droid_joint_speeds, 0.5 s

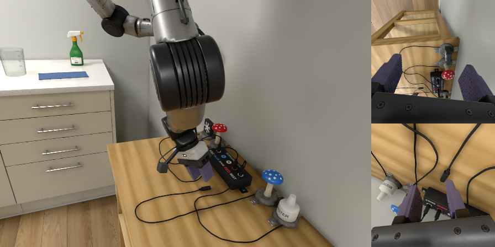R joints -25 45 -40 102 -15 -68 61, 159 -387 911, 23 -45 -87, 5 89 -45, 41. L joints 42 10 -70 87 44 -89 119, 445 -37 1091, 1 -8 -100, 79 -61 6, 94. Torso joints 760. Base. Camera -323 -729 1375, 67 59 -45, 69 -72 8

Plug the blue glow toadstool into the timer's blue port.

[-0.24, -0.04, 0.32, -0.09, 0.23, 0.75, 0.61, 0.57, 0.00, 0.00, 0.00, 0.00, 0.00, 0.00, 0.00, 0.00, 0.000, 0.000, 0.000, 0.000]
